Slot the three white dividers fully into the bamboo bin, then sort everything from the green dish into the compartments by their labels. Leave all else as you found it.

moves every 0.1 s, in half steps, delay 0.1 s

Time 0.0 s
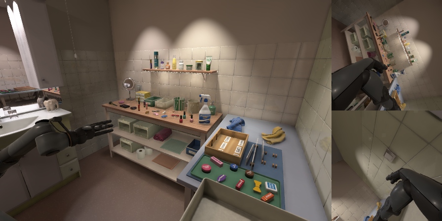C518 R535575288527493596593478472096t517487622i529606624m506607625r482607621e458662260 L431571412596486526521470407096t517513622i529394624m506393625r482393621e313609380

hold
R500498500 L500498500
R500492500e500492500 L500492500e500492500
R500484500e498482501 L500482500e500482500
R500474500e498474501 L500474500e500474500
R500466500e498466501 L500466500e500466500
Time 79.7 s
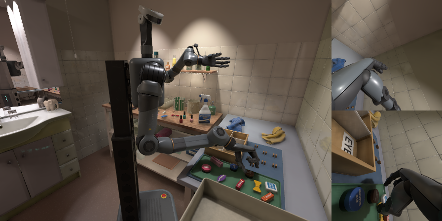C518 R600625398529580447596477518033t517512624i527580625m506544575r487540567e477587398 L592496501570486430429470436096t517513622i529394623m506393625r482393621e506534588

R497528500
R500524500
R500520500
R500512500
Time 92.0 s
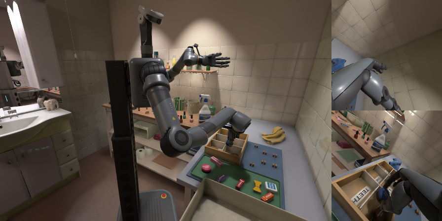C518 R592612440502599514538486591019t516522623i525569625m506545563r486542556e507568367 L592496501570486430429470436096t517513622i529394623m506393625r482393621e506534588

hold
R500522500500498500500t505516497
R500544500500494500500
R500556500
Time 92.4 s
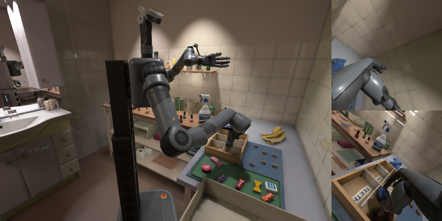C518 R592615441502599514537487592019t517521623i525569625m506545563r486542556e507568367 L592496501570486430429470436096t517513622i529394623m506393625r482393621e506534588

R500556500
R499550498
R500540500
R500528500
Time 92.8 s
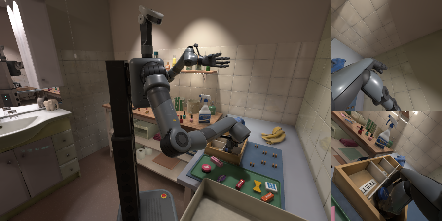C518 R592626441502599514536486592019t518521624i525569625m506545563r486542556e507570370 L592496501570486430429470436096t517513622i529394623m506393625r482393621e506534588

R500520500t501512498i499488497
Rt500504499i499496499
Rt500499500i500501500
Rt500499500i500501500
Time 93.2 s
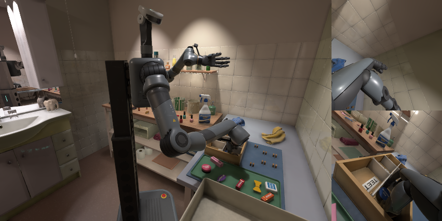C518 R592629441502599514536486592021t517520623i526570625m506545563r486542556e507571371 L592496501570486430429470436096t517513622i529394623m506393625r482393621e506534588

Rt500498500i500501500
Rt500498500i500502500
Rt500496500i500504500
Rt500495500
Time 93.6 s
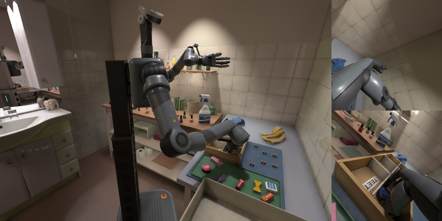C518 R592629441502599514536487592023t518519623i526572625m506545563r486542556e507571371 L592496501570486430429470436096t517513622i529394623m506393625r482393621e506534588

Ri500502500
Rt501496500
hold
hold
R500476500
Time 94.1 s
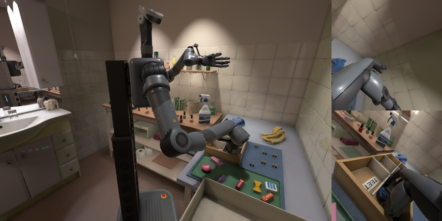C518 R592629441502599514536487592029t518515623i526575625m506545563r486542556e507571371 L592496501570486430429470436096t517513622i529394623m506393625r482393621e506534588

R500450500500502500500
R500442500499512498500t499501500m500499502r500499502
R497452500496524498500t499503500m500500506r500499505
R496464501493532498500m500500506r500498507
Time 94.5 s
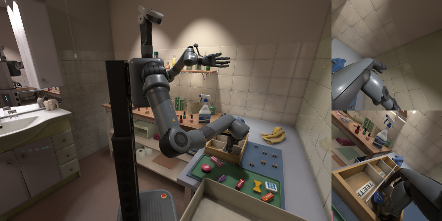C518 R592620440503599513541487590029t518514623i526575625m506544565r487542557e506570369 L592496501570486430429470436096t517513622i529394623m506393625r482393621e506534588

R498472497493536498500t499503500i500497500m500500509r500499508
R497480490493536498500t499505500i499496500
R496488481493536498500e459522515
R493492470493536498500t500504500
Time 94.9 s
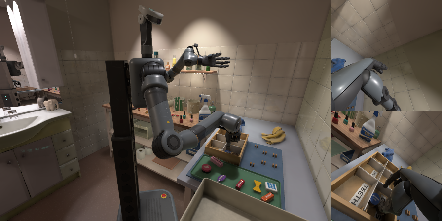C518 R592615438507600505566491575022t517520623i526571625m506544574r487541566e497573370 L592496501570486430429470436096t517513622i529394623m506393625r482393621e506534588

R491494464493536498500i499495499
R490498460492536496500t500501500i500499500
R492502459492536496500t500501500i500501500
R493504460493536498500
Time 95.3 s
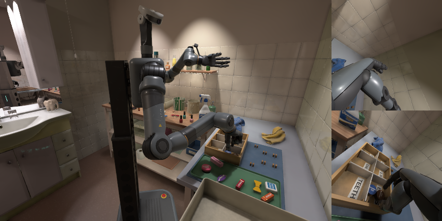C518 R590614430510600499582493557019t517521623i526569625m506544575r487541566e490576372 L592496501570486430429470436096t517513622i529394623m506393625r482393621e506534588

R493504463492536499500i500501500
R493504463492536499500
R493502463492536499500
R493502463492536496500
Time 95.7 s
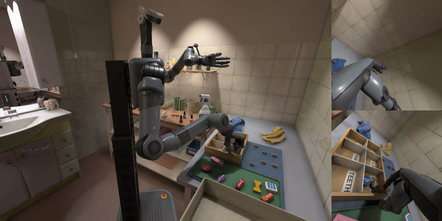C518 R588615421509599490595494531019t517522623i526571625m506544575r487541566e482580379 L592496501570486430429470436096t517513622i529394623m506393625r482393621e506534588

R493504463492536496500
R491504462492536499500
R493502463492536499500
R494504462492538499500
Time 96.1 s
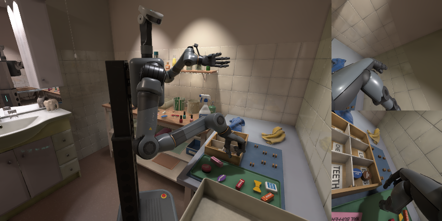C518 R587615412507598482600494505019t517522623i526571625m506544575r487541566e477583385 L592496501570486430429470436096t517513622i529394623m506393625r482393621e506534588

R494504462493538498500
R493502463493536498500
R493502463492536499500
R494504462490536497500
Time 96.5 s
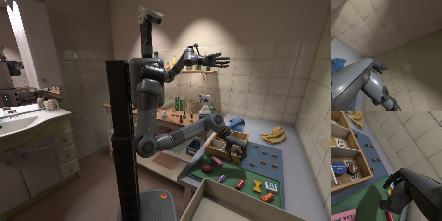C518 R585616405503597476598492481019t517522623i526571625m506544575r487541566e476584390 L592496501570486430429470436096t517513622i529394623m506393625r482393621e506534588

R494504462490536497500
R494504462493536498500
R495504459493536498500
R493504458492536499500
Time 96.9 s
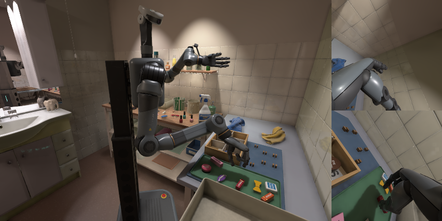C518 R584617395497595470587488453019t517522623i526571625m506544575r487541566e478586396 L592496501570486430429470436096t517513622i529394623m506393625r482393621e506534588

R492506456492536499500
R493510460493536498500
R495512464493536498500e524502509
R497512472492536499500e532500499
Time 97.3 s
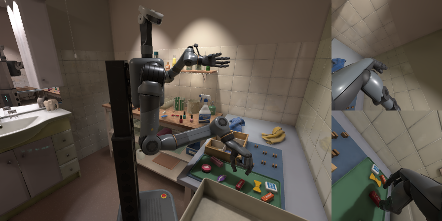C518 R582619387490594467571484432019t517522623i526571625m506544575r487541566e482587400 L592496501570486430429470436096t517513622i529394623m506393625r482393621e506534588

R497514480492534499500e534500492
R499514488493530498500e533502500
R501512492494526499500
R500510497497518500500
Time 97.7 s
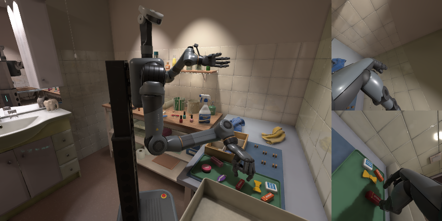C518 R582621383484592465556480419019t517522623i526571625m506544575r487541566e487587399 L592496501570486430429470436096t517513622i529394623m506393625r482393621e506534588

R500508500497510500500
R500504500499506498500
R500502500500502500500
hold
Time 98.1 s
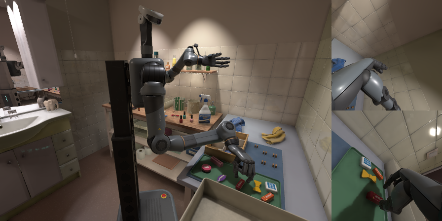C518 R582623383481592465549478416019t517522623i526571625m506544575r487541566e490588402 L592496501570486430429470436096t517513622i529394623m506393625r482393621e506534588

hold
hold
R496510501e497498492
R493522500e493498488
R494526499e494498492
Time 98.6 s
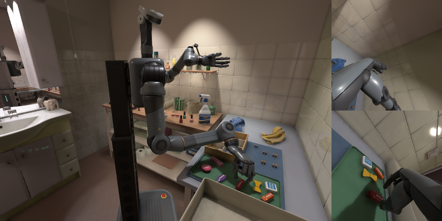C518 R581624383481592465549478416019t517522623i526571625m506544575r487541566e490588401 L592496501570486430429470436096t517513622i529394623m506393625r482393621e506534588

R497524500e496500498
R498522501e498500501
R498518501
R500510500
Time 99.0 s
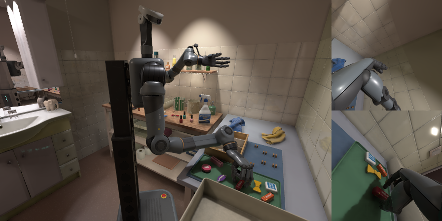C518 R580630383481592465549478416019t517522623i526571625m506544575r487541566e489588400 L592496501570486430429470436096t517513622i529394623m506393625r482393621e506534588

hold
hold
Rt501502500i500497500
Rt500504500i499495500
hold
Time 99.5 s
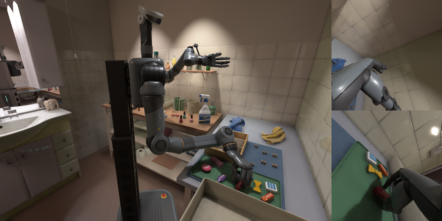C518 R580630383481592465550479416018t516523623i526569625m506544575r487541566e489588400 L592496501570486430429470436096t517513622i529394623m506393625r482393621e506534588

Rt500504500i499495500
Rt501503500i500495500
R500500500t501503500i500495500
Rt500503500i499494500
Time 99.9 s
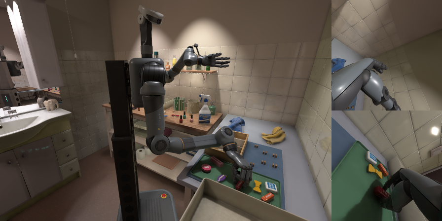C518 R580630383481592465549479416010t517527623i525563625m506544575r487541566e489588400 L592496501570486430429470436096t517513622i529394623m506393625r482393621e506534588

Rt500503500i499494500
Rt501500500i500498499
Rt501506498i499493497m500500499r500500499
Rt501512497i499488495m500500497r500500497
